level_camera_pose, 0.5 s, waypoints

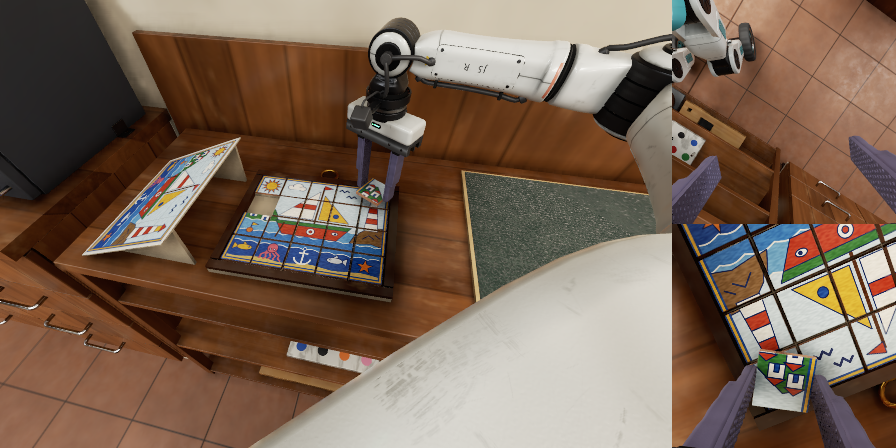R 82 406 442, 0 100 0, -74 0 67, 55. L -416 182 -74, 0 100 0, -87 0 -50, 128. Base. Head -30 50. Camera 466, 0 77 64, 100 0 0
R520602360500600500426500567055 L396545231500600500413500450128 B500500500 E500500

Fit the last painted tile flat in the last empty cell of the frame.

R476603358499600500405500532045 E501499
